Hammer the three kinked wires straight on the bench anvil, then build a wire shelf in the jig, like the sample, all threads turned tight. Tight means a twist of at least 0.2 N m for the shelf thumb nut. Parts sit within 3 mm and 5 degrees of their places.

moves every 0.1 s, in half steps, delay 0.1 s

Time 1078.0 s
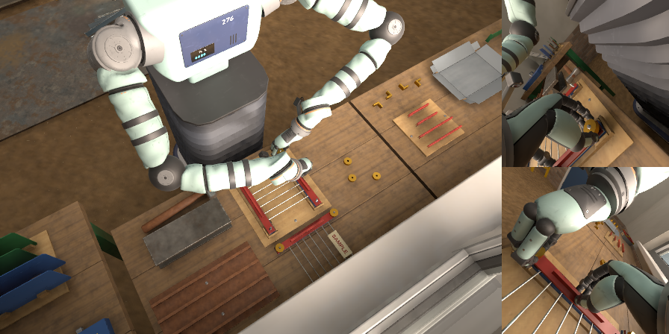C565 R534743357499600500585500552001t511533604i520546605m504546604e444691335 L521743378500600500587500549016t513475604i520446606m504448605e590668434

L496496501500554500500
L496496501500534500500t503468484i498519492m501512494
hold
hold
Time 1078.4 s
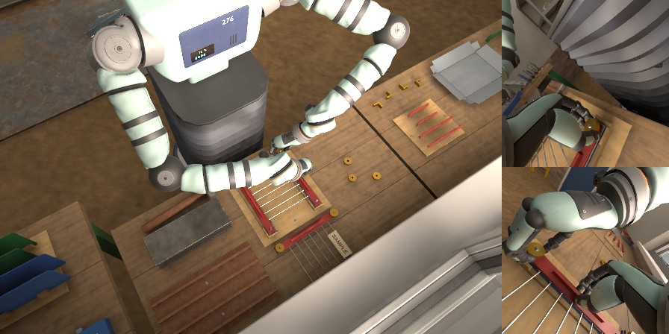C565 R534743357499600500585500552001t512533604i520546605m504546604e444691335 L521743377500600500598500520015t515475604i521445605m506449604e589662424

L496496504
hold
hold
hold
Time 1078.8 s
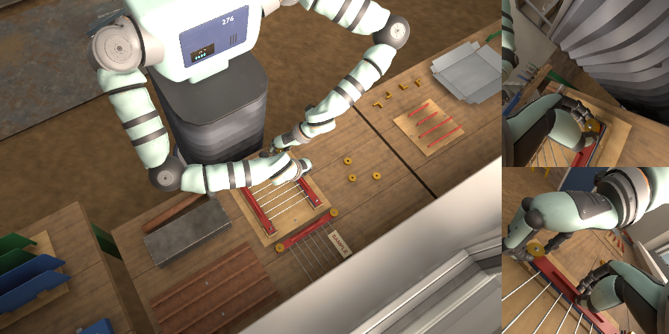C565 R534743357499600500585500552001t512533604i520546605m504546604e444691335 L521743377500600500598500520015t514475604i522446605m506448605e589662424

hold
hold
hold
hold
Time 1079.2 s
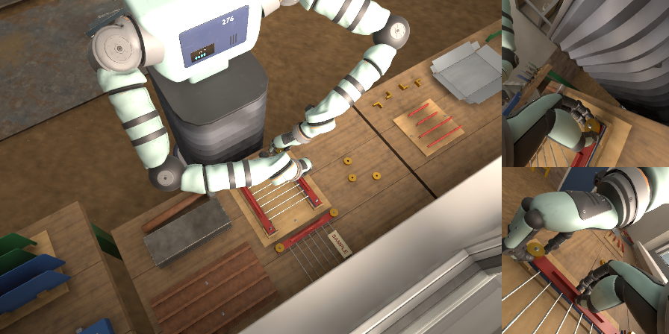C565 R534743357499600500585500552001t512533604i520546605m504546604e444691335 L521743377500600500598500520015t514475604i522446605m506448605e589662424

hold
Lt502481493i497510497m499507497
Lt500498500i500501500m500501500
Lt500501500i500499500m500499500
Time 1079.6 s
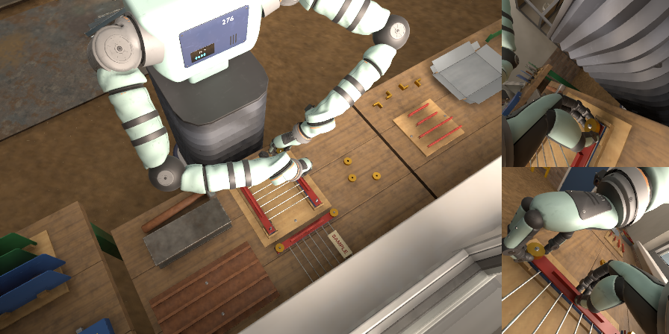C565 R534743357499600500585500552001t511533604i520546605m504546604e444691335 L521743377500600500598500520017t513476605i522445605m506447605e589662424

Lt500501500i500498500m500499500
Lt500501500i500498500m500498500
Ri498489495 Lt500501500i500497500m500498500
Lt500507500i500493500m500492500
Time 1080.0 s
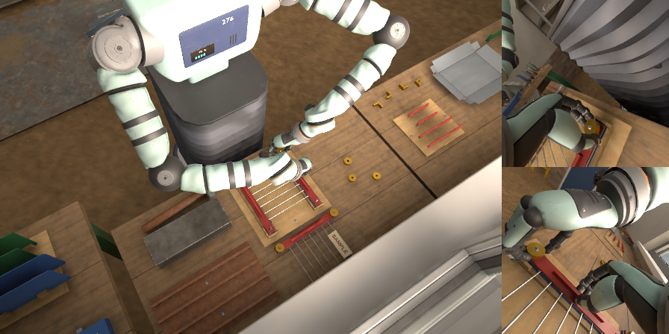C565 R534743357499600500585500552001t511533604i520546605m504546604e444691335 L521742378500600500598500520022t513479605i522443606m506445605e589663424

Lt500508499i499494500m500491500
Lt500505500i498497500m499494500
Lt500501500
L500498500500482500500t500499500
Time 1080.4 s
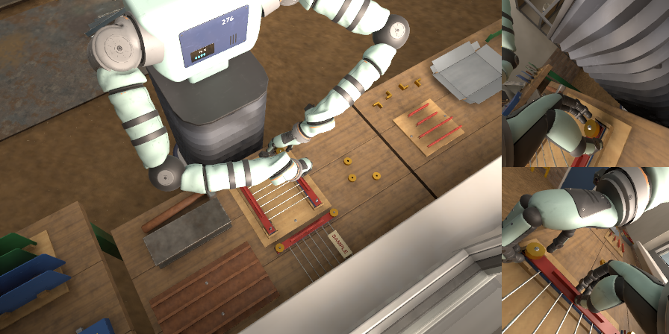C565 R534743357499600500585500552001t512533604i521545605m504546604e444691335 L521742378500600500598500520035t513485605i520437606m505437605e589663424

L499500501500444500500e508514539
L496498504500416500500e505558580
L496496504500406500500
L500498500500402500500
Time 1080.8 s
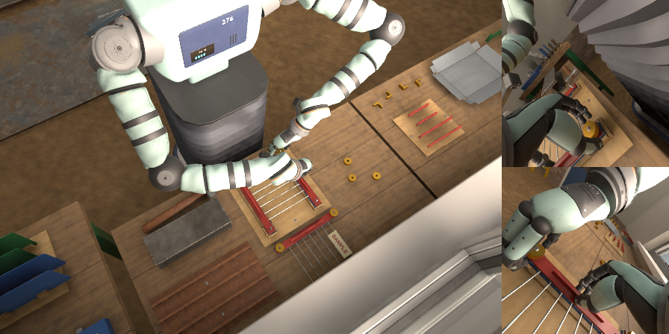C565 R534743357499600500585500552001t511533604i521545605m504546604e444691335 L520743378500600501573499568034t513484604i520438606m505437605e589673438

L500498497497400500500
L501498499497400500500
L500496500499400499500
L500496500499418499500
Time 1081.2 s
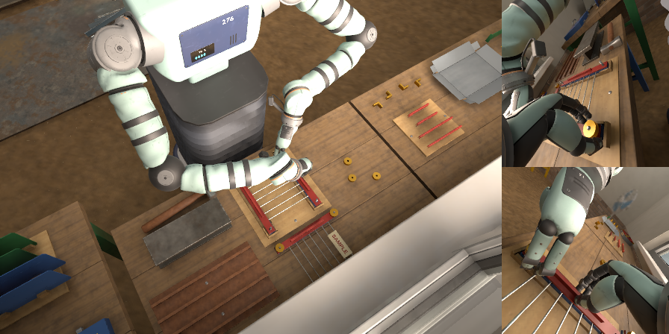C565 R534743357499600500585500552001t512532604i521545605m504546604e444691335 L521743378499600501507499600034t513484604i520438606m505437605e576695453

L500498500497458497500
hold
hold
hold
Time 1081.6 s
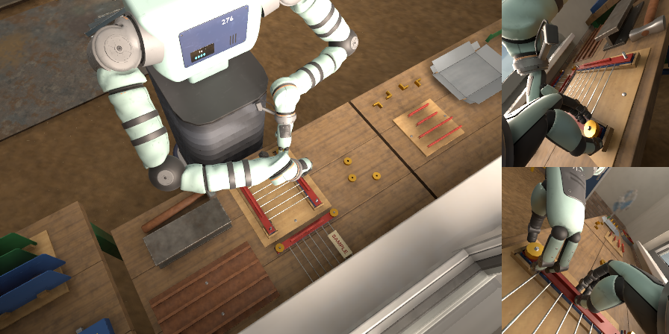C565 R534743357499600500585500552001t512532604i521545605m504546604e444691335 L521743378500600499489501599034t513484604i520438606m505437605e570701455

hold
Lt500498500i500503500m500502500
Lt500495500i500506500m500505500
hold
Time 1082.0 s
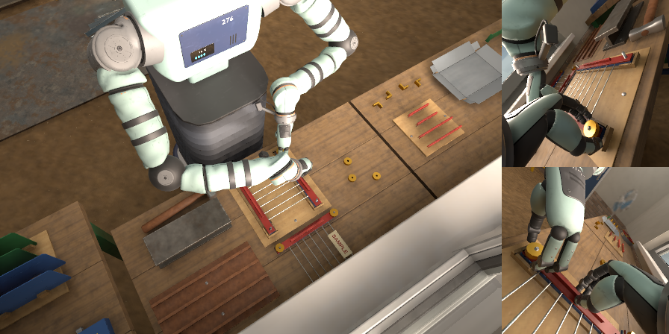C565 R534743357499600500585500552001t512532604i521545605m504546604e444691335 L521743378500600499489501599032t513484604i520439606m505438605e570701455

Lt500495500i500506500m500505500
Lt500496500i500506500m500505500
Lt500496500i500506500m500505500
Lt500501500i500501500m500505500
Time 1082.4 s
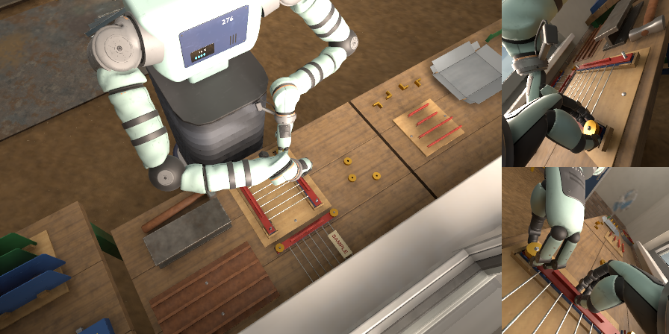C565 R534743357499600500585500552001t512532604i521545605m504546604e444691335 L521743378500600499489501599021t513479605i520446606m505445605e570701455

Lm500505500
Lt500493499i499506499m500502499
Lt501480494i498512496m500506496
Lt502474491i498515495m499511494
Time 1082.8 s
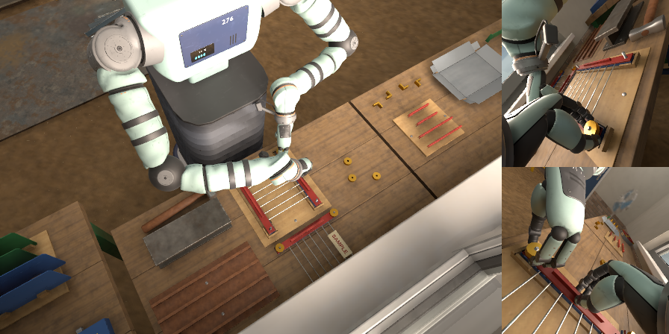C565 R534743357499600500585500552001t512532604i521545605m504546604e444691335 L521743378500600499489501599018t513478605i520447606m505447605e570701455

L499496501500514500500
L499496501500530500500i497515495
L499496499500544500500t503476491
L499496499500554500500t503473490i496516494m501512495
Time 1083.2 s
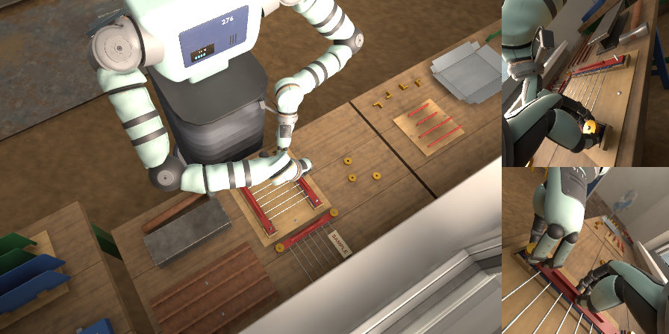C565 R534743357499600500585500552001t511532604i521545605m504546604e444691335 L521743378500600499509501600016t513477604i521448606m504448604e576695453

L500496500500558500500t504470487i496518493m501513494
L500496500500558500500t504468485i496519492m500514493
L499496501500558500500
L499496501500558500500
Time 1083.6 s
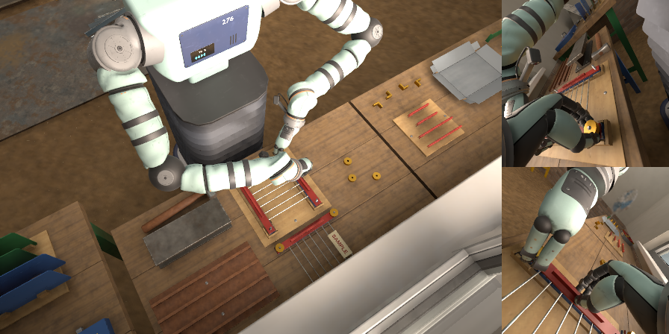C565 R534743357499600500585500552001t512532604i521545605m504546604e444691335 L521743378500600499546501589017t513477604i518447606m505448605e584685449

L499498501503558500500i500521491
L499496501503558500500t502468486m500513494
L499496501500558500500t500474490i499518493m500510496
L497496500500558500500t501476491i494513495
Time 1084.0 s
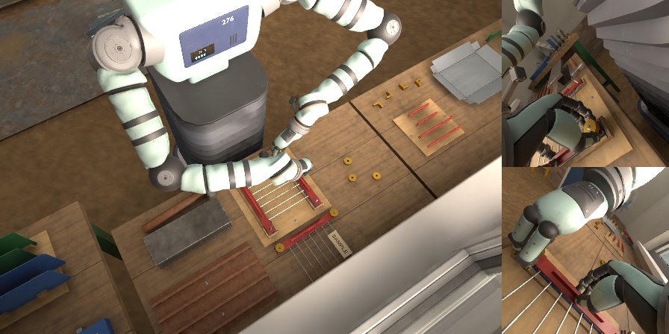C565 R534743357499600500585500552001t512532604i521545605m504546604e444691335 L521743378500600500583500555014t513476604i524450605m505448605e590668434

L497496500500558500500t502473489i493513495m500513494
Rt502518493i497488494 L499496499500556500500t503470487i495516493m500514493
L499496499500538500500t503469486i496518492m500515493
hold
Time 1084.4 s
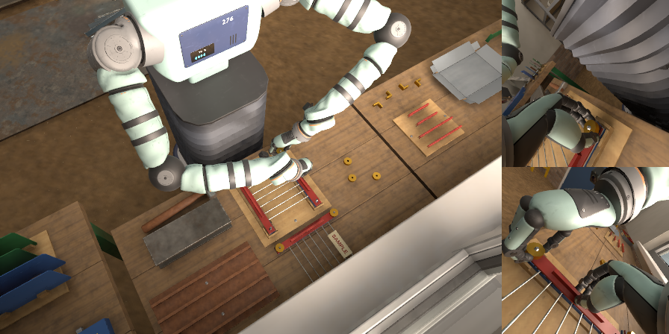C565 R534743357499600500585500552000t512532604i522545605m504546604e444691335 L521743378499600500597501523015t513476604i522449606m505448605e589661424

hold
hold
hold
hold
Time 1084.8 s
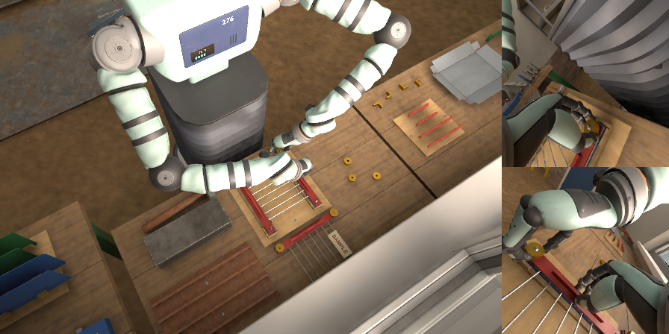C565 R534743357499600500585500552000t512532604i523545604m504546604e444691335 L521743378499600500598501520015t513476604i523449606m506447605e589661423

hold
hold
Lt502482494i496510496m499509496
Rt502518493i494487494m500493497 Lt500498500i500501500m500501500
Lt500501500i500499500m500499500
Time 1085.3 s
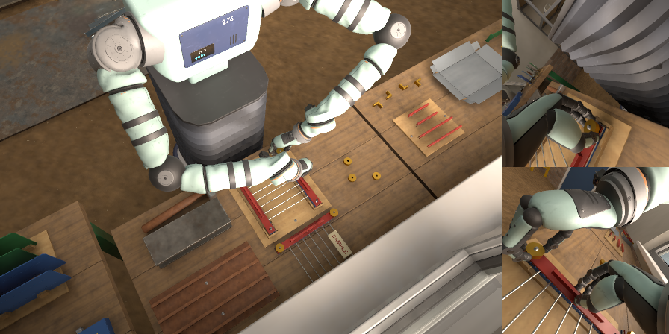C565 R534743357499600500585500552000t512532604i523545604m504546604e444691335 L521743378499600500598501520015t513476604i523448606m506447605e589661423

Lt500501500i500499500m500499500
Rt503518493i499489495 Lt500501499i500498499m500498499
Lt500502500i500498500m500498500
Lt499507500i499491500m500492500
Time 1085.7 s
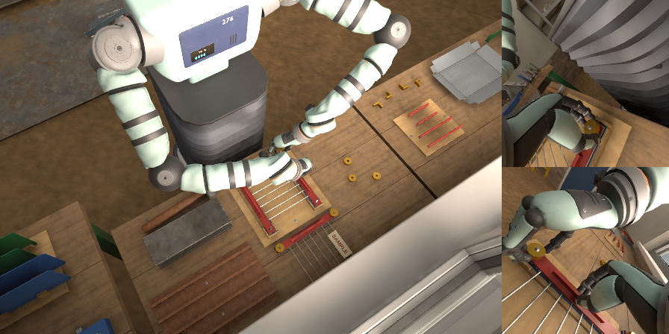C565 R534743357499600500585500552001t511532604i518545605m504546605e444691335 L521743378499600500598501520021t513479604i524446606m505445605e589661423

Lt499507500i498490500m500492500
Lt500504500i497494500
Lt500501500m500498500
hold
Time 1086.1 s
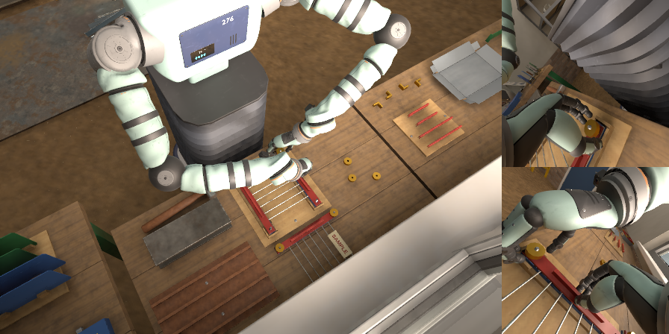C565 R534743357499600500585500552001t511532604i519545605m504546605e444691335 L521742378499600500598501520035t513485604i522437606m505437605e589661423

Lt500499500
L499498501500482497500
L497498503501444499500e508520541
L497498503500416500500e504564585
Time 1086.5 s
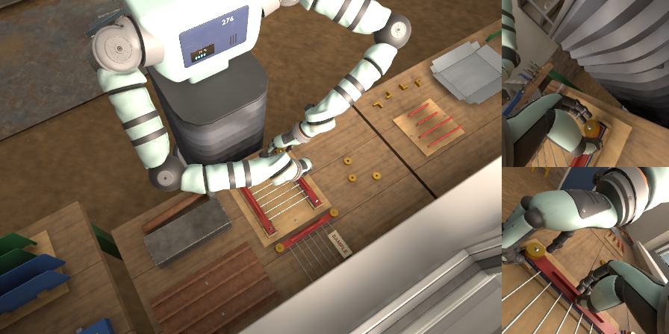C565 R534743357499600500585500552001t511532604i519545605m504546605e444691335 L521743378500600500597500526035t513484604i521437606m505437605e589661424

L497498503500404500500
L500498500500400500500
L501498499497400500500
L501498499496402498500
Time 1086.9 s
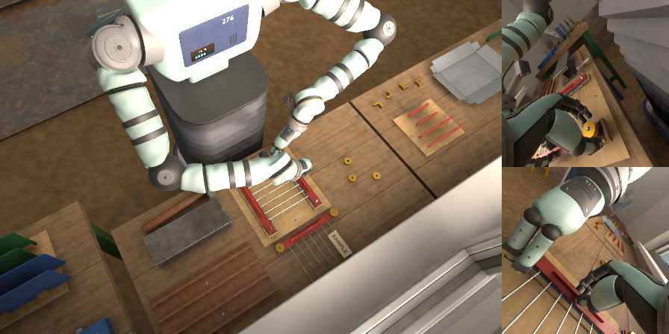C565 R534743357499600500585500552001t511532604i519545605m504546605e444691335 L520743378499600502559499581034t513484604i521437606m505437605e587678443

L500498500499402499500
L500496500499420499500
L500496500497458497500
L499498501500488497500
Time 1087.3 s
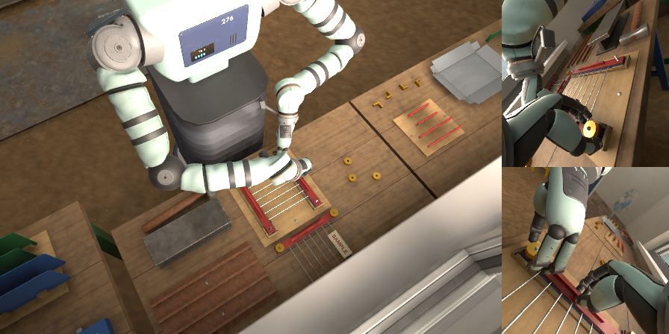C565 R534743357499600500585500552001t511533604i519545605m504546605e444691335 L521742378499600500494500600034t513484604i521437606m505437605e573699454

hold
hold
hold
Lt500495500i499507500m500505500
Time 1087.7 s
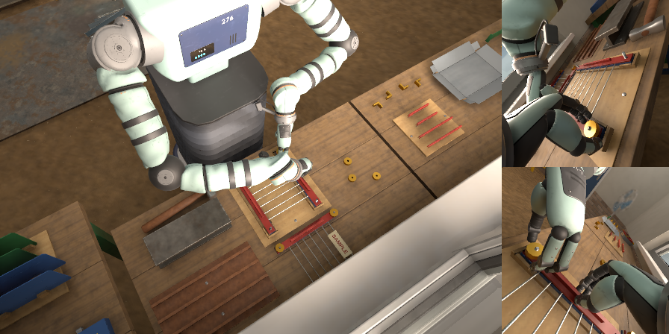C565 R534743357499600500585500552001t511533604i519545605m504546605e444691335 L521742378500600500489500599034t513484604i521437606m505437605e571701454

hold
Li500507499m500505500
Rm500492496 Lt500496500i500507499m500505500
Li500506500m500505500
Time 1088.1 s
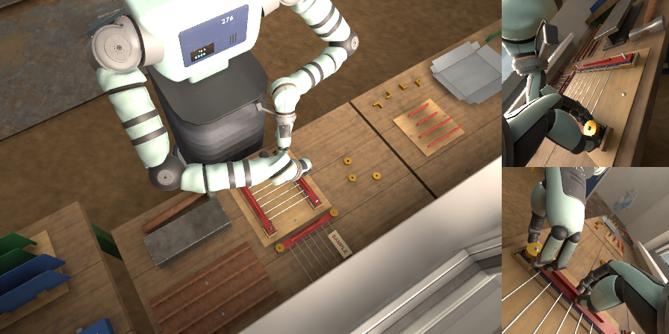C565 R534743357499600500585500552001t511533604i519545605m504546605e444691335 L521742378500600500489500599024t513480604i520444606m505442605e571701454

Lt500501500i499500500m500505500
Lt500499500i500501500m500501500
Lt501488497i499507498m500505498
Lt502477493i498512496m499510495
